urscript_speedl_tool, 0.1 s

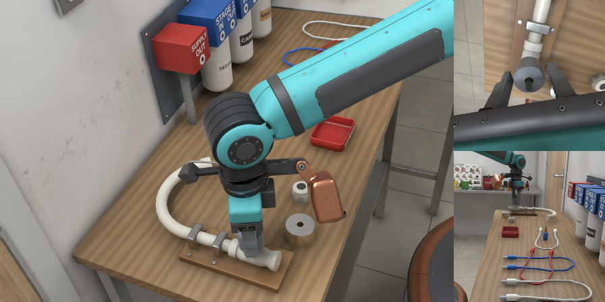R -38 669 533, 0 100 0, 0 0 100, 56. Camera 755, -8 67 74, 99 11 0

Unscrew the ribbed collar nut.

speedl(in_tool([0.000, 0.000, 0.000, -0.01, 0.00, 2.01]), a=5)
rq_move(126)
